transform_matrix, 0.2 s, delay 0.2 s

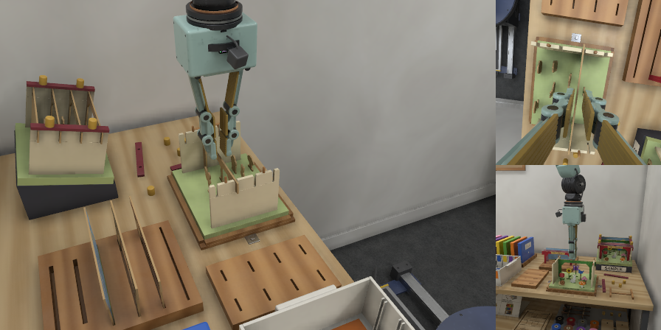R 681 -413 158, 1 0 -100, 100 0 1, 16. Base. Camera 921 273 639, -32 -74 -59, -92 40 1
matrix: -0.003 1.000 0.006 0.681 1.000 0.003 -0.001 -0.413 -0.001 0.006 -1.000 0.158; gripper: 0.016
base: 0.000 0.000 0.000

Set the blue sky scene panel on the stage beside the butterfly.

matrix: -0.004 1.000 0.003 0.744 1.000 0.004 0.000 -0.379 0.000 0.003 -1.000 0.176; gripper: 0.023
